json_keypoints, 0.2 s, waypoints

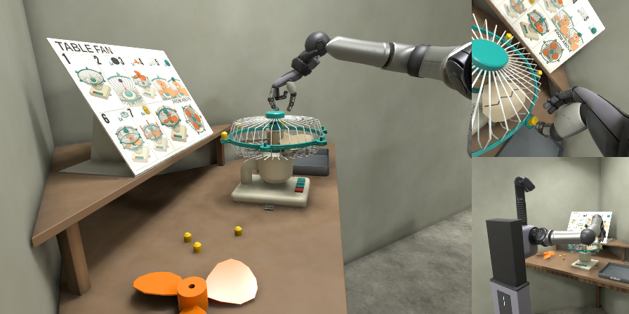R 485 -369 989, 0 0 -100, 100 -1 0, 24, tips 12 21 104, 20 58 106, 5 58 105, -9 34 55. Base. Camera 349 541 1096, 30 -92 -27, -95 -30 -4
{"arm": {"points": [485.8, -369.3, 1109.2, 463.2, -368.6, 989.3, 507.6, -369.3, 989.1], "thumb": [12.3, 21.2, 104.0], "index": [20.0, 58.2, 105.7], "middle": [5.4, 58.0, 105.2], "ring": [-8.5, 34.0, 55.0]}, "base": [0.0, 0.0, 0.000]}

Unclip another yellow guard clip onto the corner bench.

{"arm": {"points": [485.5, -373.5, 1073.5, 462.7, -373.1, 953.5, 507.5, -373.0, 953.4], "thumb": [12.4, 21.7, 104.1], "middle": [5.4, 58.8, 105.2], "ring": [-8.5, 34.0, 55.1]}, "base": [-0.2, 0.1, 0.000]}
